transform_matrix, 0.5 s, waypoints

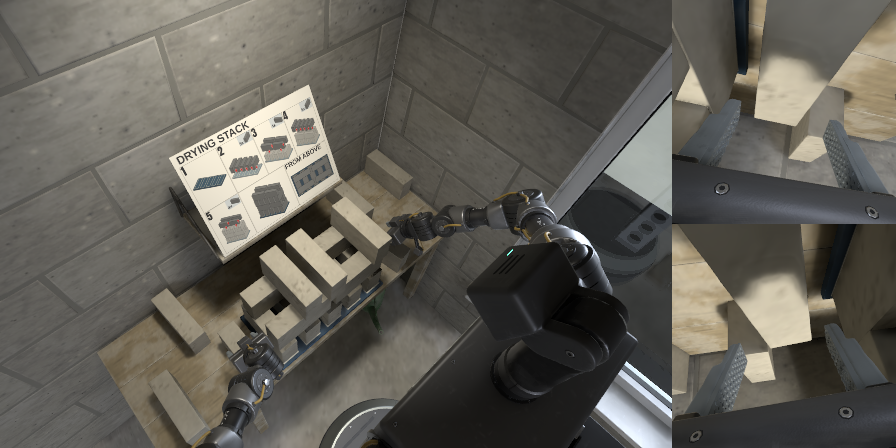R 565 -425 825, 63 10 -77, -16 99 0, 70. L 559 180 823, 63 0 -78, -1 100 -1, 74. Base. Camera 124 297 2068, 38 -41 -83, -67 -74 5
right matrix: -0.763 -0.163 0.625 0.565 -0.127 0.987 0.102 -0.425 -0.633 -0.002 -0.774 0.825; gripper: 0.070
left matrix: -0.780 -0.011 0.626 0.559 -0.012 1.000 0.003 0.180 -0.626 -0.005 -0.780 0.823; gripper: 0.074
base: 0.000 0.000 0.000

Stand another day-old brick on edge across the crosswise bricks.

right matrix: -0.768 -0.172 0.617 0.565 -0.134 0.985 0.108 -0.426 -0.627 0.000 -0.779 0.766; gripper: 0.074
left matrix: -0.774 -0.011 0.633 0.558 -0.012 1.000 0.003 0.178 -0.633 -0.005 -0.774 0.767; gripper: 0.075
